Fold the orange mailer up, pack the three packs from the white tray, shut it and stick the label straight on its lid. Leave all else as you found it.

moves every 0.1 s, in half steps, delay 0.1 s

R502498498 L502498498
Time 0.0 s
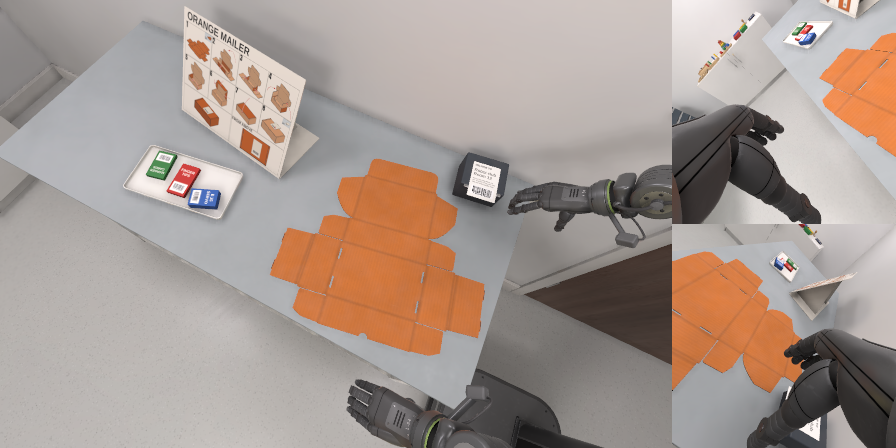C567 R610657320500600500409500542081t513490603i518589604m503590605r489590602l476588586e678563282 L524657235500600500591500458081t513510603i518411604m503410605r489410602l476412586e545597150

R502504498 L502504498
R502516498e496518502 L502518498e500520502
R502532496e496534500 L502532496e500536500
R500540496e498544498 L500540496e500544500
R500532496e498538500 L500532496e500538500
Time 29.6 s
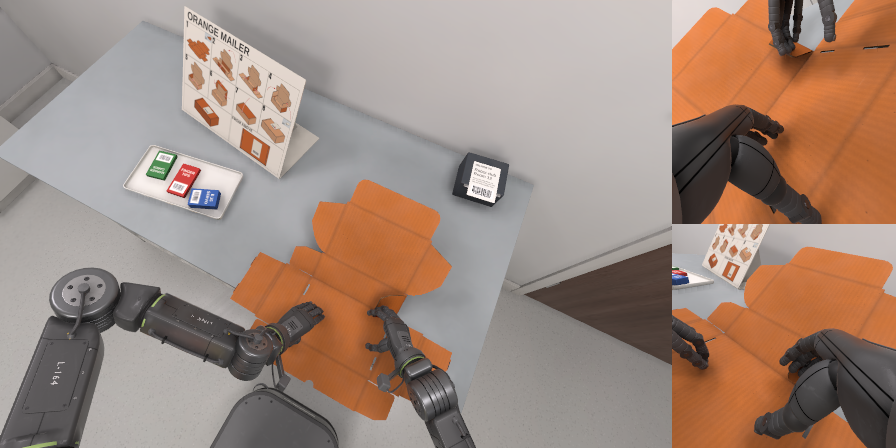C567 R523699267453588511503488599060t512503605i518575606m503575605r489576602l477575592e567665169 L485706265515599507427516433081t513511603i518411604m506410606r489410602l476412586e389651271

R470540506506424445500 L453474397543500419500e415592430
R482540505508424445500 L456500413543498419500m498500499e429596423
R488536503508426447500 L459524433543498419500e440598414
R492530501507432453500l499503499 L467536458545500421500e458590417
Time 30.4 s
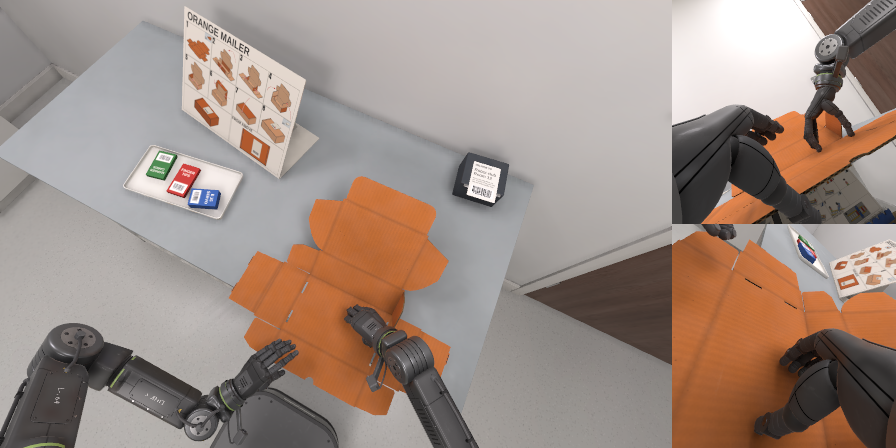C567 R519710268499600500434500575060t513502605i518575606m503575605r490576602l477577591e563662183 L476706250578545544473587459081t513511603i518411604m503410605r489410602l476412586e374677250

R500520496t499505500i500498500m501499500 L499502508516500477500
Rt500513500i500494500m501497500
Rt500519499i500490500m501495500 L500500500
Rt500517499i500492500m501496500
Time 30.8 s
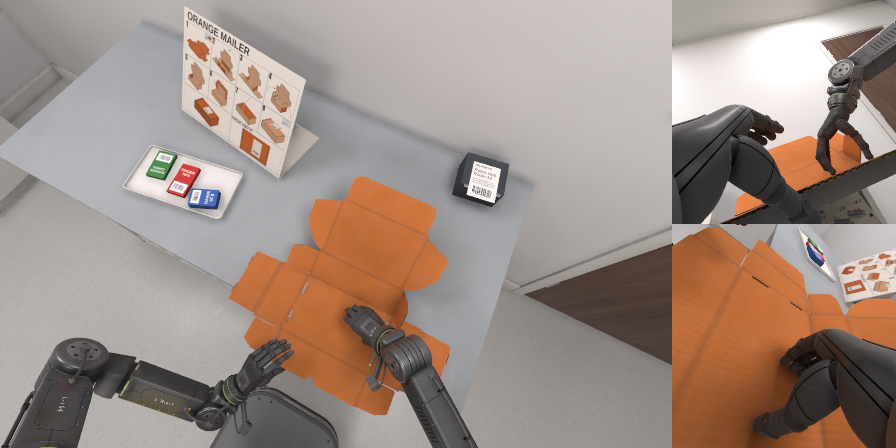C567 R519710268500600500432500574060t514503605i517575605m503574605r490576602l477578591e563662184 L476706252583529547485594468081t513511603i518411604m503410605r489410602l476412586e375680247

Rt500512500i500494501m501498501
Rt500506500i500496500m500501500 L500492504
Rt500503500i500497500 L501482512500496500500e487498493
Rt499501500i500498500 L501468518498494504500e480492493
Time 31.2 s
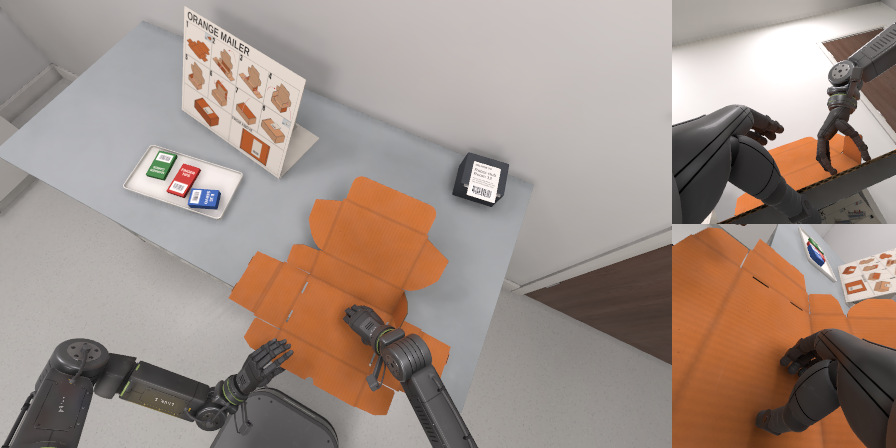C567 R519710268501600500432500573054t513507605i517575605m503573605r490576602l477578591e563662184 L476706252583529547485594468081t513511603i518411604m503410605r489410602l476412586e375680247

Rt499500500i500499500m500502501 L503458518493494511500e476486496
Rt499499500 L511450521484496523500
L522450527471496540500t498496501
Rt500498500 L530454532462496555500
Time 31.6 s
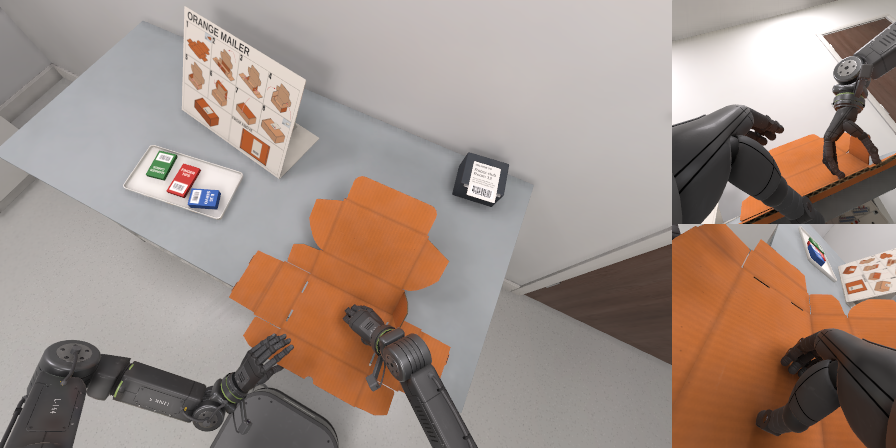C567 R519710268501600500432500574054t513507604i517575605m503573604r490576602l477578591e563662184 L477700255579538548480590463081t514515602i518411604m503410605r489410602l476412586e371677247

L537458536456498563500t497492502e514454553
Rt499497500i501499500 L539466537452500565500t497491503e537450566
Rm501502501 L541474539452500567500t497492503e557446578
L541484543452500567500t498492502e574442581
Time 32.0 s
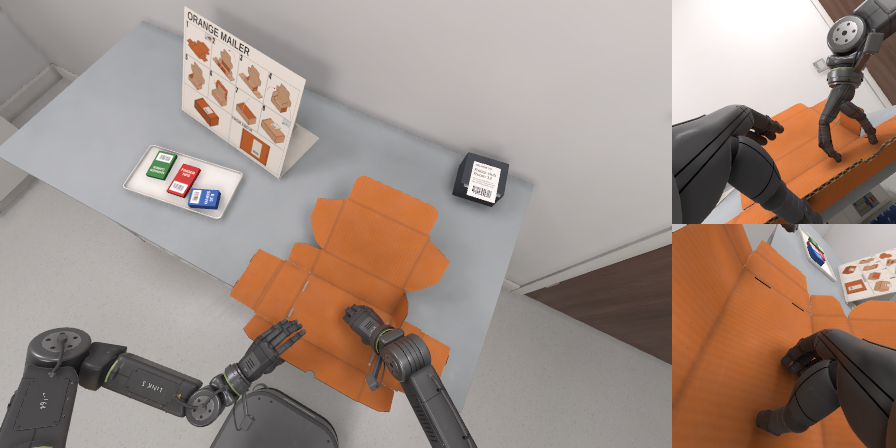C567 R519710268501600500432500574054t513507604i516575605m503573604r490576602l477578591e563662184 L482695261560571537455568443081t512514602i518411604m503410605r489410602l476412586e374670256

L541492545452500567500t499491503e588436580
Ri501500501m501503501 L539500547453498569500t501491503e596430578
L539508549453498569500t502491503e603430569
L537516550453498569500t503493502e608426561
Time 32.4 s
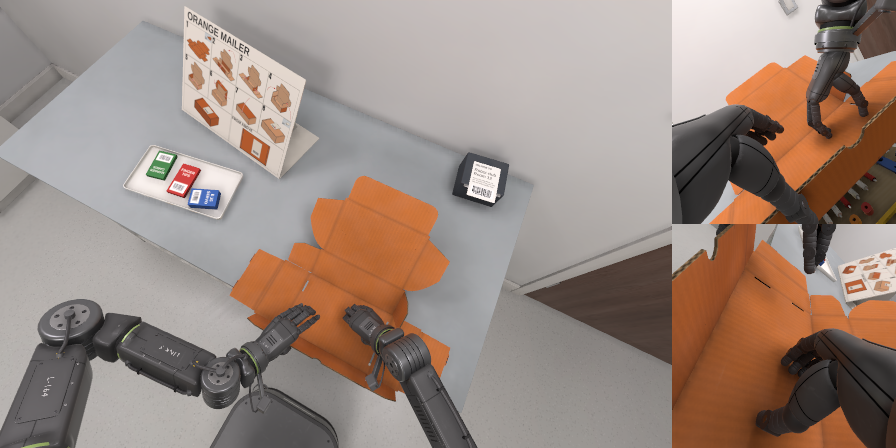C567 R519710268501600500432500574054t513507604i517575605m503573604r490576602l477578591e563662184 L486696267530594516437532429081t510510603i518411604m503410605r489410602l476412586e388660267

L535522550452498567500t503494502e612412555
L529522548460498557500t503495501e599412543
L525516544t503496501e572428529
L518510535t503497501
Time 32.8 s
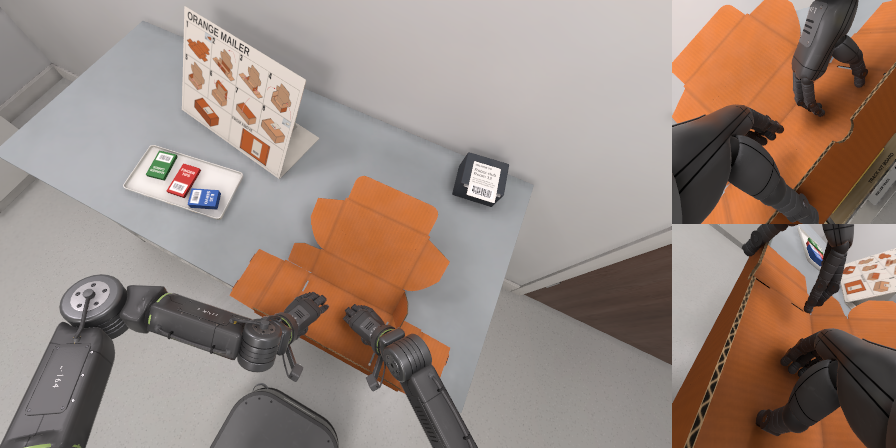C567 R519710268500600500432500574054t513508604i517575605m503573605r490576602l477578591e563662184 L490700274496600493433492426081t512508604i518411604m503410605r489410602l476412586e403648274

L510504523496498506500
L500498504t501498501e508484503
L491494481500498502500e502478504
L481500461500500502500e496466506
